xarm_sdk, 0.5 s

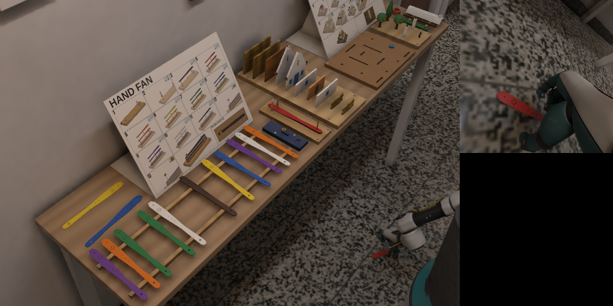R 252 -378 51, -8 1 -100, 32 -95 -4, 48, tips 15 4 123, 15 92 126, 7 43 75, -10 41 66, -22 39 60. Base. Camera 940 821 1866, -1 -70 -72, -100 2 0
arm.set_servo_cartesian([251.6, -378.0, 51.1, -177.7, 4.3, 18.9])
arm.set_gripper_position(427)
arm.move_thumb(15.3, 4.3, 122.6)
arm.move_index(15.3, 91.6, 125.8)
arm.move_middle(6.6, 43.5, 74.6)
arm.move_ring(-9.6, 40.7, 65.8)
arm.move_little(-21.5, 39.1, 59.6)
base.move(0.0, 0.0, 0.0)

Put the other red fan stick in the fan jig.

arm.set_servo_cartesian([240.1, -362.5, 40.3, -174.5, 3.8, 19.1])
arm.set_gripper_position(168)
arm.move_thumb(16.9, 25.7, 106.4)
arm.move_index(16.5, 71.2, 107.7)
arm.move_middle(6.6, 43.4, 74.6)
arm.move_ring(-9.6, 40.7, 65.9)
arm.move_little(-21.2, 38.9, 59.0)
base.move(-0.1, -0.1, 0.0)
